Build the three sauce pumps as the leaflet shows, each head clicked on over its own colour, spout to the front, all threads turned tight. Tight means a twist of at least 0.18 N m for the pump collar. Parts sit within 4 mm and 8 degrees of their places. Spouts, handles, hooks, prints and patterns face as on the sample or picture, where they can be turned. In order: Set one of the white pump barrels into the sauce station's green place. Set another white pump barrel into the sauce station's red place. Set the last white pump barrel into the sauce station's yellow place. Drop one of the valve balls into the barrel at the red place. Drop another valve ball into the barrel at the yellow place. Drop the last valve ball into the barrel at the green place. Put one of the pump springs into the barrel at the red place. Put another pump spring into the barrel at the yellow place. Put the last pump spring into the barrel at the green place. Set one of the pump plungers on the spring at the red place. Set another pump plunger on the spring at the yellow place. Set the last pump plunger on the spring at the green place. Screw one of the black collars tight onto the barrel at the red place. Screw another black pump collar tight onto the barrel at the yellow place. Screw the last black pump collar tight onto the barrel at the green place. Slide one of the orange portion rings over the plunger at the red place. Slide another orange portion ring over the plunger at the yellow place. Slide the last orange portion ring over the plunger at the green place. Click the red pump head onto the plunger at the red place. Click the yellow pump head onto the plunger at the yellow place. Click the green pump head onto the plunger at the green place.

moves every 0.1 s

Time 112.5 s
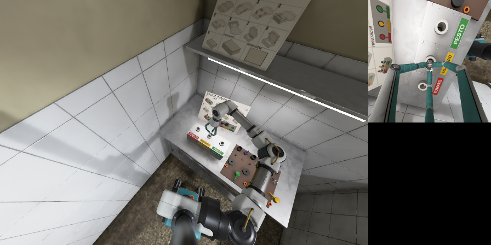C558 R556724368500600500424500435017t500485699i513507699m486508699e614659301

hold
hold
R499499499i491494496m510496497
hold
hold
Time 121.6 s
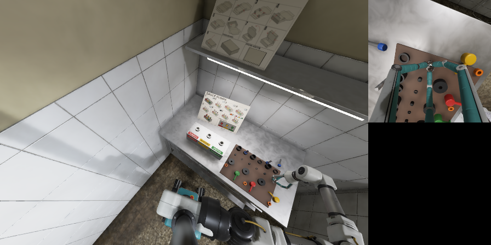C558 R678761284500600500424500435018t500487699i514508700m485508699e644658206

R498492500i488493496m512494496
R496484502i488495496
R488475507
R478468514i488496496
R466465522
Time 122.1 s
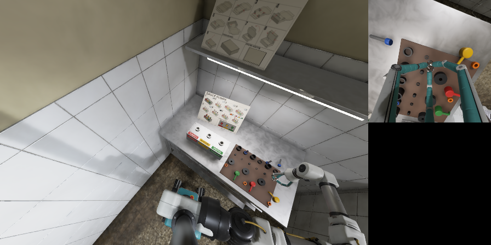C558 R673752287500600500424500435017t500487699i514507699m485508699e643657205

R458466528
R452469532
R450471534
R448474535
R448475535
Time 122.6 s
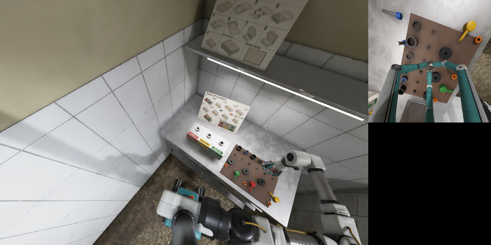C558 R652740301500600500424500435017t500487699i514508699m485508699e645658211

R448477535
R448478535
R447480535e503504539
R447481535
R447481535i488496496m512496496
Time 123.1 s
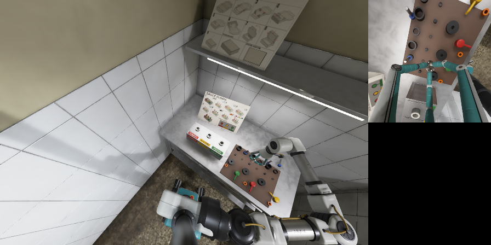C558 R631732316500600500424500435017t500487699i514508699m485508699e647661228

R446482535
R446483536
R446485536
R446486536
R446487536
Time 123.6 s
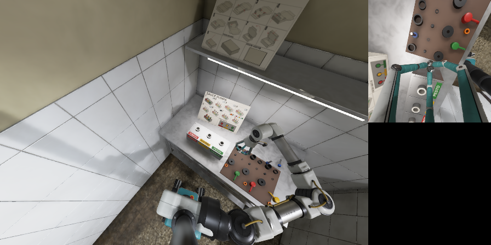C558 R606724333500600500424500435017t500487699i514508699m485509699e644663251

R446489536e483499553
R446490536
R448494535
R451498532
R462504524
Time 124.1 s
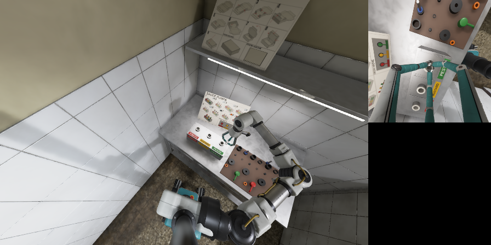C558 R583722348500600500424500435017t500487699i514508699m485509699e635663275

R475508516
R487507507
hold
R498500499501500500500
Rt500504499i487497496
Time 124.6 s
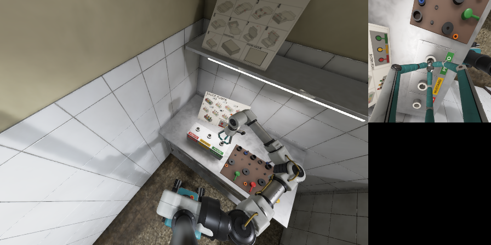C558 R579725351500600500424500435017t500487699i514508699m485509699e631665280

hold
hold
hold
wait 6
R500500498
R501503497
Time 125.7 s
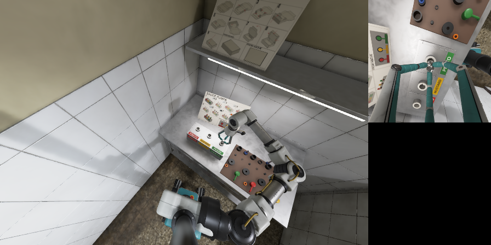C558 R579725351500600500424500435017t500487699i513508699m485509699e631665280

R501506497
R500508498
R499509499
R498509499i488496496m513496496
hold
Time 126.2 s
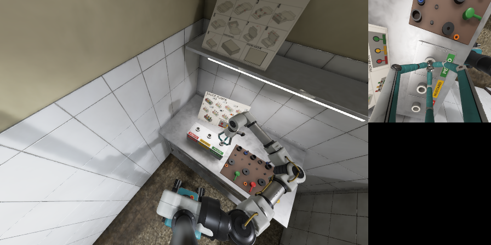C558 R580728350500600500424500435017t500487699i513508699m485509699e632666279

hold
hold
hold
hold
hold
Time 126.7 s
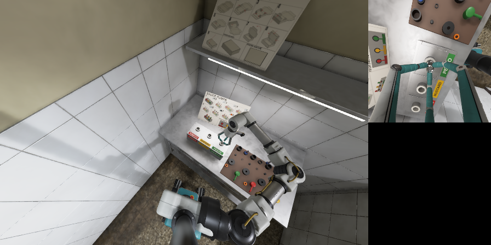C558 R580729351500600501424500435017t500487699i513508699m485509699e632666279

R500502499
R500501499
R500497499
R499492499
R498489501
